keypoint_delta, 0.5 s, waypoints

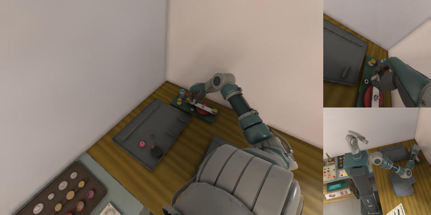R 182 577 566, 0 100 1, -63 -1 78, 7, tips 15 35 124, 24 57 126, 6 56 125, -10 43 56, -22 42 51. Base. Head -46 48. Camera 683, 0 75 67, 100 0 0

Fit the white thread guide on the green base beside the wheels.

R501537501495499507504499496t502515495i498490496m500494497r500500500l501499500 B500500500
